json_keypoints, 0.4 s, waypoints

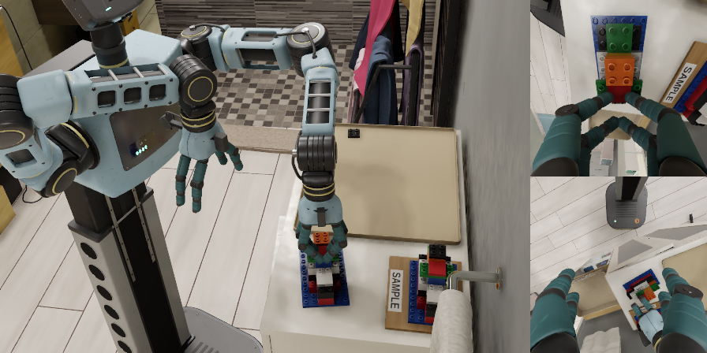R 337 -85 284, 0 0 -100, 0 100 0, 112, tips 19 -66 131, 19 66 131, -19 66 131, -19 -66 131. L 526 -4 112, 12 -17 -98, 83 55 1, 14, tips 19 15 130, 19 -14 130, -19 -6 127, -19 6 127. Base. Camera 984 -759 1062, -47 61 -64, 83 55 -8
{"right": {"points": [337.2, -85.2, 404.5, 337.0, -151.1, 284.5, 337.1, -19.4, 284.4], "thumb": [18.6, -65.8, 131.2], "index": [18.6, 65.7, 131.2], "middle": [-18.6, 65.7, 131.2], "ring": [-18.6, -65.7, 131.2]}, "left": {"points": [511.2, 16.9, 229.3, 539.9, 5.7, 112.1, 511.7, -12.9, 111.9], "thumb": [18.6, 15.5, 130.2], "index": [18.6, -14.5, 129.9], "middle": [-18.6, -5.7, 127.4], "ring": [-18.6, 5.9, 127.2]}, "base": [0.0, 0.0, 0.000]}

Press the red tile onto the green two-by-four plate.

{"right": {"points": [338.6, -84.8, 404.7, 338.5, -150.6, 284.8, 338.5, -18.9, 284.7]}, "left": {"points": [512.7, 18.9, 237.1, 546.1, 9.8, 120.1, 508.8, -14.9, 119.9], "thumb": [18.6, 20.8, 132.1], "index": [18.6, -20.9, 132.0], "middle": [-18.6, -18.7, 131.4], "ring": [-18.6, 18.9, 131.2]}, "base": [0.0, -0.1, 0.000]}
